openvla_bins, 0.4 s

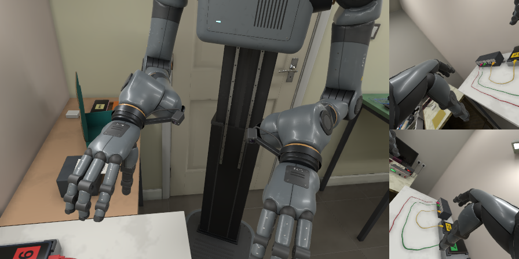R -144 119 437, -16 98 8, -17 6 -98, 96, tips 17 -13 122, 29 106 123, 6 107 125, -18 107 121. L 105 179 376, -23 97 11, 31 -3 95, 96, tips 17 13 122, 29 -106 123, 6 -107 125, -18 -107 121. Base. Camera 626, 6 -84 -53

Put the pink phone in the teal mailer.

128 128 128 128 128 128 255 128 128 128 128 128 128 128 128 128 128 128 128 128 128 128 128 128 128 255 128 128 128 128 128 128 128 128 128 128 128 128 126 128 76
